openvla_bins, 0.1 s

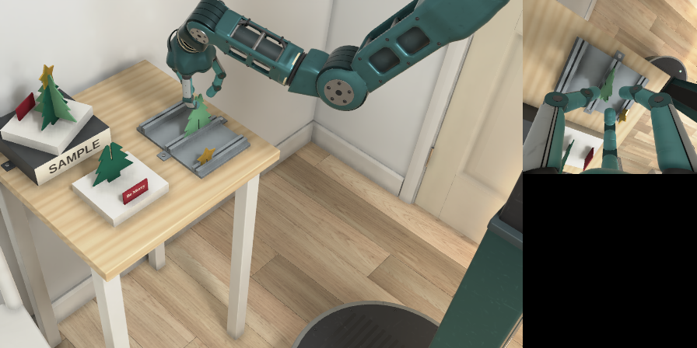R -133 -169 1368, 5 60 80, 73 52 -44, 33, tips 0 -25 152, 21 12 153, -22 13 152. Base. Camera 983, 7 -70 -71

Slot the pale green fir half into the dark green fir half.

128 130 130 128 128 128 42 128 129 128 126 127 128 130 127 128 128 128 128
